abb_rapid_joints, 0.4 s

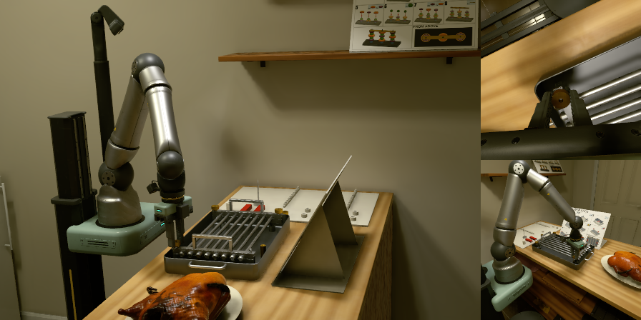R joints -2 20 -45 126 22 41 141, 353 -237 85, 0 0 -100, 32 95 0, 26. Torso joints 496. Base. Camera 1052 -1712 690, -31 92 -23, 95 31 -4
MoveAbsJ [-2.0,20.2,-44.7,125.8,21.7,41.4,141.2], vmax, fine, tool0;
g_MoveTo 25.8;
Set_torso [496.4];
Set_base [0.0,0.0,0.0];

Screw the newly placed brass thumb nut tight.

MoveAbsJ [-2.6,20.6,-45.5,125.9,22.4,41.4,144.2], vmax, fine, tool0;
g_MoveTo 0.0;
